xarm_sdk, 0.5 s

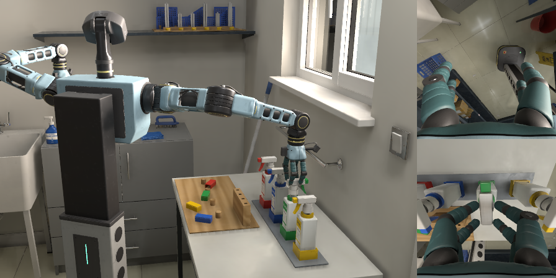R 125 -709 240, 0 1 -100, -89 -46 0, 24, tips 18 -20 131, 19 21 131, -19 20 131, -19 -20 131. L 341 409 436, 0 0 -100, 0 -100 0, 112, tips 19 66 131, 19 -66 131, -19 -66 131, -19 66 131. Base. Camera -1424 -888 840, 91 30 -28, 31 -95 0
right.set_servo_cartesian([124.5, -708.7, 240.0, -179.8, 0.3, -62.4])
right.set_gripper_position(184)
right.move_thumb(18.5, -19.6, 130.9)
right.move_index(18.6, 20.8, 130.7)
right.move_middle(-18.6, 19.9, 130.9)
right.move_ring(-18.6, -20.5, 130.6)
left.set_servo_cartesian([340.6, 409.1, 436.1, 180.0, 0.1, 0.0])
left.set_gripper_position(850)
left.move_thumb(18.6, 66.1, 131.0)
left.move_index(18.6, -66.1, 131.0)
left.move_middle(-18.6, -66.1, 131.0)
left.move_ring(-18.6, 66.1, 131.0)
base.move(0.0, 0.0, 0.0)

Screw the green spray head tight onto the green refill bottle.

right.set_servo_cartesian([124.0, -708.3, 233.1, -179.8, 0.3, -90.0])
right.set_gripper_position(11)
right.move_thumb(18.5, 0.3, 122.1)
right.move_index(18.6, -8.4, 116.9)
right.move_middle(-18.6, -9.8, 116.2)
right.move_ring(-18.6, 8.7, 116.9)
left.set_servo_cartesian([340.6, 409.3, 436.1, 180.0, 0.1, 0.0])
